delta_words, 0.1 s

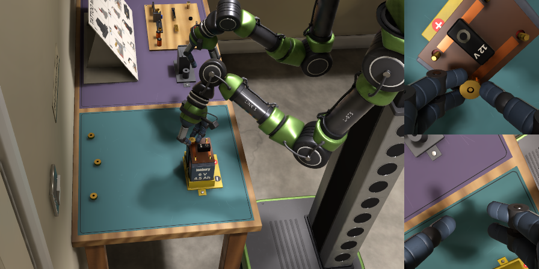R 71 1193 1363, 0 100 0, 95 0 -32, 30, tips 0 -24 146, 12 23 147, -12 23 146. L 46 1238 1082, 1 100 0, -69 1 -73, 12, tips 0 16 144, 12 -13 146, -12 -13 146. Base. Camera 1365, 5 75 66, 100 -6 0

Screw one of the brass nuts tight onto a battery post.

R right 0 open 1t500500500i500500500m500500500 L left 1 up 1 cw 35 tipleft 1 close 12t500487495i500511496m500511496 B500500500
